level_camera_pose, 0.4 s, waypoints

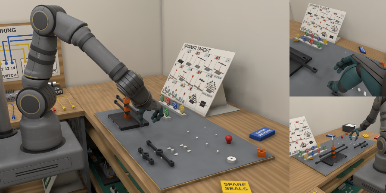R -4 387 1004, -25 87 43, 91 6 40, 32, tips 13 17 104, 20 61 105, 5 62 105. Base. Camera 487, -1 29 96, 100 4 0
R499597501475587543591506540032t500500500i500500500m500500500 B500500500

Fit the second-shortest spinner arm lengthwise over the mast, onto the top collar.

R509604472485593533591500541032m500501500
